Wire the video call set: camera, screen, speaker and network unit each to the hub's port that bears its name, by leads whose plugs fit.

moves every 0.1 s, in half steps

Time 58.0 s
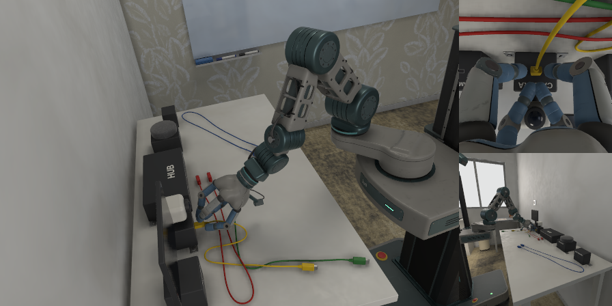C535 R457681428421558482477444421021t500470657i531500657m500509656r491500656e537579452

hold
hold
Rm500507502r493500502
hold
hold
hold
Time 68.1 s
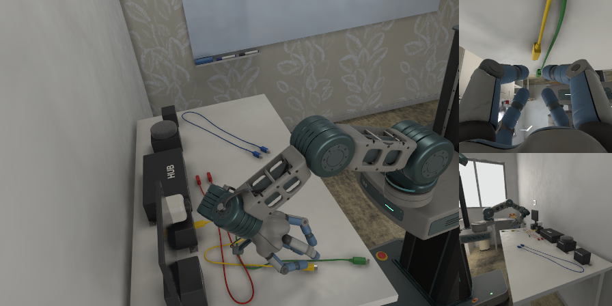C535 R523680390572569500549449570035t500473657i527500658m500527657r473500658e531605393

hold
R504512501t500501499i498500499m500499499r502500499
R509524503t500505498i491500497m500492497r508500497
R509530503498500500500t500501500i498500500m500499500r501500500
R506528501t500505499i491500497m500492497r508500497
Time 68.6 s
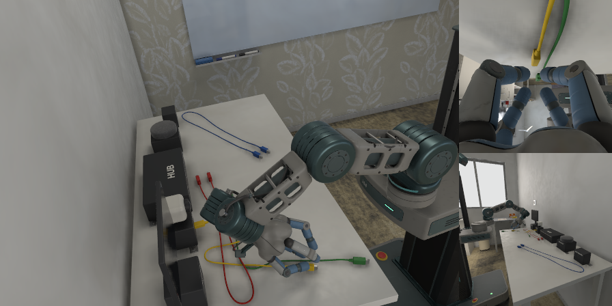C535 R524683390572569500549449570029t500476656i523500656m500524656r477500656e532609392

R502526502t500510496i485500493m500485493r515500493
R500524500t500501500i497500499m500497500r503500499e506524499
R500518500t500496502i507500503m500506503r494500503e508516501
R500510500i512500505
R500508500i517500507m500507503r493500503
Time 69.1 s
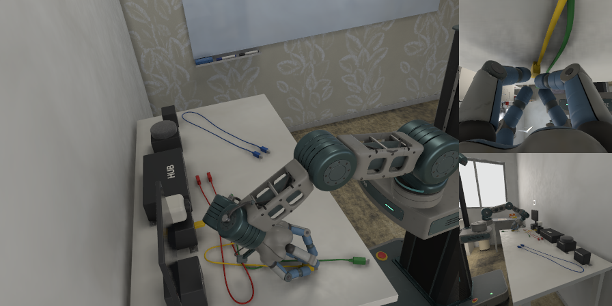C535 R524689390572570499550449571023t500477656i511500651m500520656r480500655e533613392

Ri520500508
Ri523500510
Ri526500510
Rt500504500i515500509m500495500r504500500
R500508500i509500507
Rt500505500i508500507m500495500r505500500
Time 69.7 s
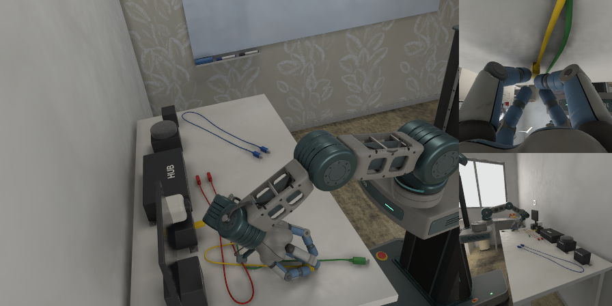C535 R524689390572570499550449570022t500479657i509500651m500521657r479500657e533613392

Rt500505500i507500506m500495500r505500500
Rt500499500i506500506m500495500r504500500
Ri506500506m500495500r505500500
Ri506500506m500495500r505500500
Ri505500506m500495500r505500500
